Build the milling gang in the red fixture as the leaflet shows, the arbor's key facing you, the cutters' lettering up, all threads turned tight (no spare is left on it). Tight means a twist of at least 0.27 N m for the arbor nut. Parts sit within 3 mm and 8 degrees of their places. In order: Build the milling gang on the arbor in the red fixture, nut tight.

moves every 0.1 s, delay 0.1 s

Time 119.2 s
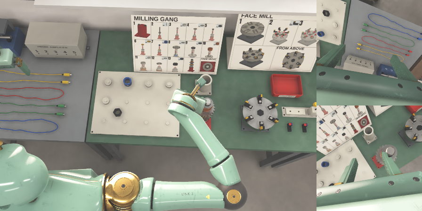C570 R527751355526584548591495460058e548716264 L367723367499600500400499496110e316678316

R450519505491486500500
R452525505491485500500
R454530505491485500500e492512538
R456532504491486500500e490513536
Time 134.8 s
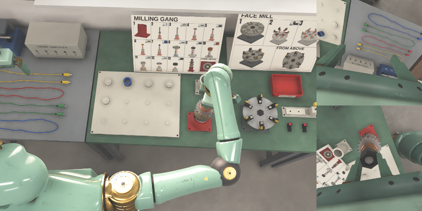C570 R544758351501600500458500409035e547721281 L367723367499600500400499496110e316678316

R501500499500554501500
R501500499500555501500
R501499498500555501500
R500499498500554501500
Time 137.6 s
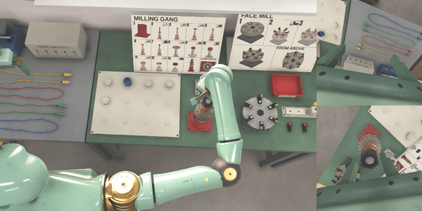C570 R544758350500600500420500560052e547721280 L367723367499600500400499496110e316678316

R500500500500446499500
R499500500500446499500
R499500499500446499500
R500499499500446500500
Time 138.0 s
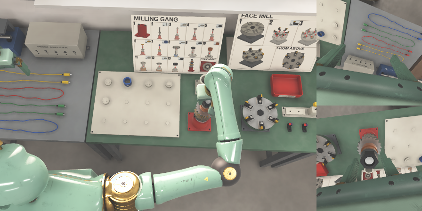C570 R544758351500600500401500483052e547722281 L367723367499600500400499496110e316678316

R500499499500446500500
R500500500501447499500
R500500500501446499500
R500499499500446499500
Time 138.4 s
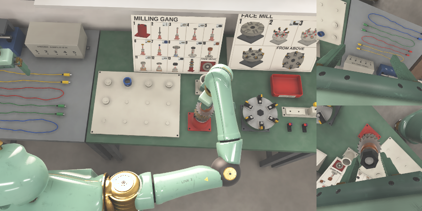C570 R544758351500600500443500417052e547722281 L367723367499600500400499496110e316678316

R500500499500446499500
R500500499500446499500
R500499499500446500500
R500499500500446500500
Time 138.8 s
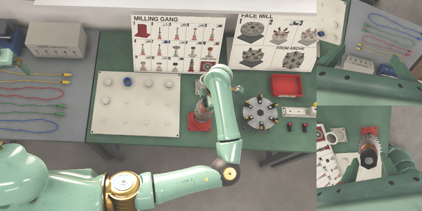C570 R544758350500600500521500402052e547722281 L367723367499600500400499496110e316678316

R500500500501446499500
R500500500501447499500
R500499499500447499500
R500499499500446500500e501498500
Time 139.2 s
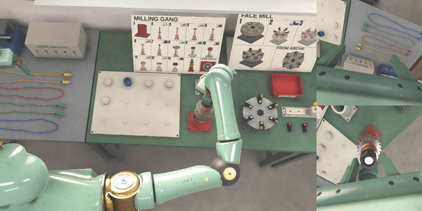C570 R544758351500600500585500447052e547723281 L367723367499600500400499496110e316678316

R500500500500446500500
R500499500501446499500
R499500499501458499500
R500500499500480500500
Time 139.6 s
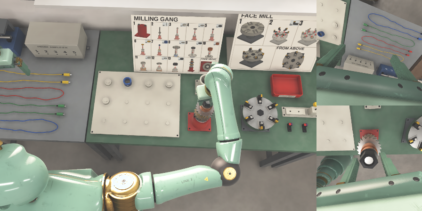C570 R544758351500600500597500523052e547723281 L367723367499600500400499496110e316678316

hold
R500499500500499500500
R499499500500500500460
R499499499500500500460
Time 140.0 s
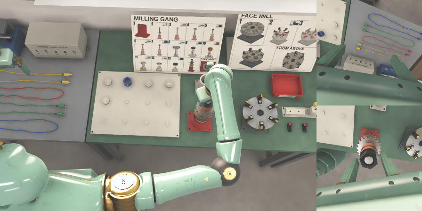C570 R544758351500600500594500533052e547723281 L367723367499600500400499496110e316678316

R500500499500500500462
hold
R500500499500512500500
R500500499500534501500
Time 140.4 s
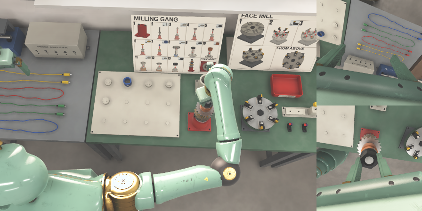C570 R544758351500600500595500531035e547723281 L367723367499600500400499496110e316678316

R500500499500549501500
R500500499500553501500
R500500499500554501500
R500500499500554501500
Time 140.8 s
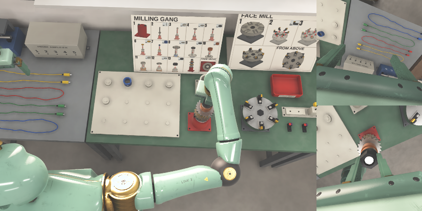C570 R544758351501600500592499462035e547722281 L367723367499600500400499496110e316678316

R500500499500554501500
R500500499500554502500
R500500499500554502500
R501500499500554501500
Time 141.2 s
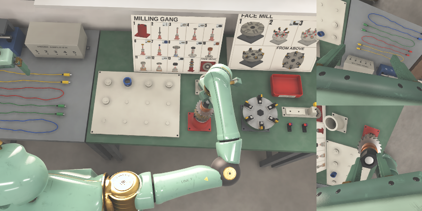C570 R544758351500600500536499407035e547722281 L367723367499600500400499496110e316678316

R501500499500554501500
R501500499501554501500
R501500499501554501500
R501500499500554501500
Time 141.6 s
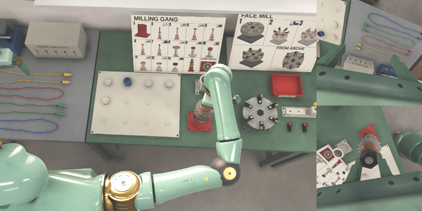C570 R544758351500600500458500409035e547722281 L367723367499600500400499496110e316678316

R501499499500554501500
R500499499500554501500
R500499499500555501500
R500499498500554501500
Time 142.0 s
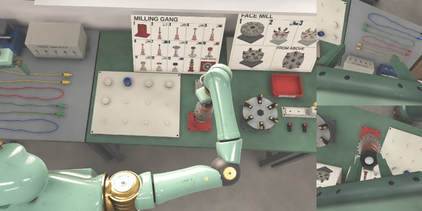C570 R544758351501600500405501467035e547722281 L367723367499600500400499496110e316678316

R500499498501554501500
R500499499501554501500
R500499499500554502500
R500499499500554502500
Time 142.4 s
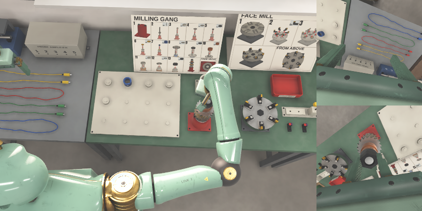C570 R544758351501600500411501546035e547722281 L367723367499600500400499496110e316677316

R500499499500554501500
R500499499501554501500
R500499499501554501500
R500499499501554501500
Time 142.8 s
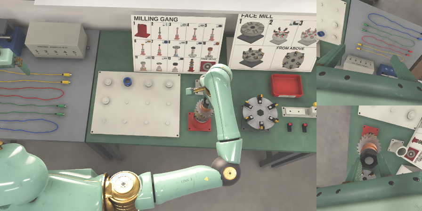C570 R544758351501600499472501596035e547721281 L367723367499600500400499496110e316677316

R500499499501542501500
R500499499501521501500
hold
hold
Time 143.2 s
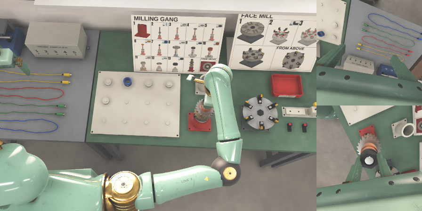C570 R544758351500600499520500598035e547721281 L367723367499600500400499496110e316678316

R500499499501499500517
hold
hold
R499499500500500501500
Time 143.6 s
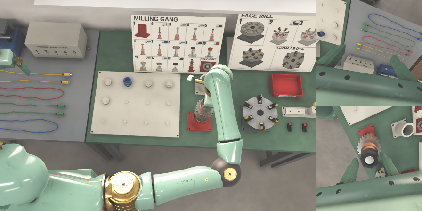C570 R545758350501600500519500598052e547721280 L367723367499600500400499496110e316678316

R499500500500497500500
R500500500500478500500
R500499499500457500500
R500499499500448499500
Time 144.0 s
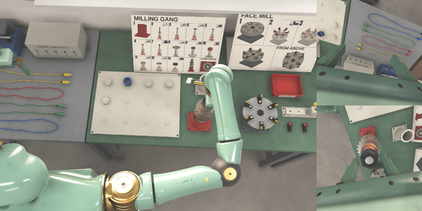C570 R544758350500600500497500600052e547721281 L367723367499600500400499496110e316678316

R500500500500446499500
R500500500500446499500
R500500500500446500500
R500499499500446500500
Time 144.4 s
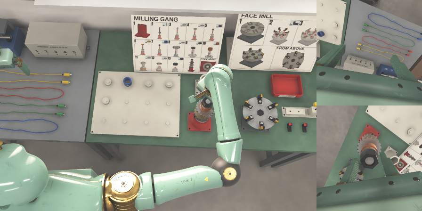C570 R544758351500600500426500568052e547722281 L367723367499600500400499496110e316678316

R500500499500446499500
R500499500501446499500
R499499500500446499500
R500499499500446499500
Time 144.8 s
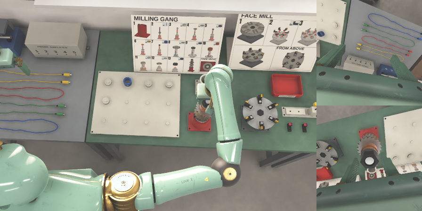C570 R544758351500600500400500494052e547722281 L367723367499600500400499496110e316678316

R500500499500446500500
R500500499500446500500
R499500500500446499500
R500500500501446499500
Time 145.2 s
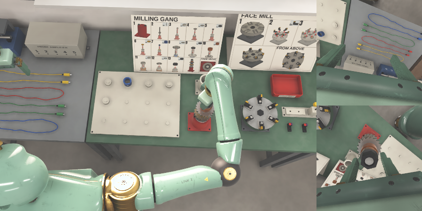C570 R544758350500600500436500424052e547722281 L367723367499600500400499496110e316678316

R500499499501446499500e501498498
R500499499500446499500
R500499499500446499500
R500500500500446500500
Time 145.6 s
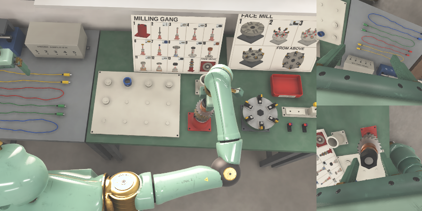C570 R544758350500600500511500401052e547722281 L367723367499600500400499496110e316677316

R500500500500446500500
R500500499501446499500
R500499499501446499500
R500499499500446499500e501499500
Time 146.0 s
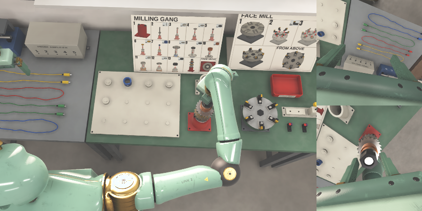C570 R544758350500600500579500439052e547723281 L367723367499600500400499496110e316677316

R500500500500447500500
R500499500500447500500
R500500499500450499500
R499500499501468500500
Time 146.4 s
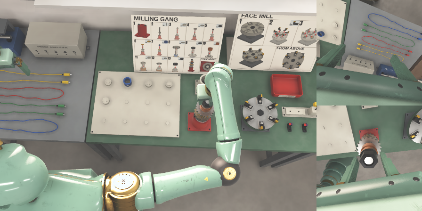C570 R544758350500600499599500514052e547723281 L367723367499600500400499496110e316678316

R499499500500488500500
R500499500500498500500
R500500500500500500460
R500500499500501500460
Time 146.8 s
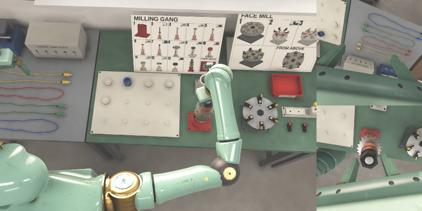C570 R544758350500600500594500533050e547723281 L367723367499600500400499496110e316678316

R500499499500501500464
hold
R500499500500504500500
R500499500500522500500
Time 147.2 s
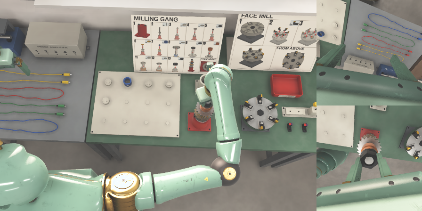C570 R544758350500600500595500532035e547723281 L367723367499600500400499496110e316678316

R500499499500542501500
R500499499500552501500
R500499499500554501500
R500499500500554501500
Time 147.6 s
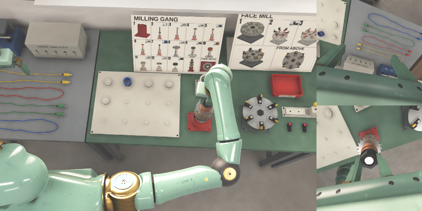C570 R544758350500600500596500471035e547723281 L367723367499600500400499496110e316678316

R500499500500554501500
R500499500500555501500
R501499499500554502500
R501499499500554502500
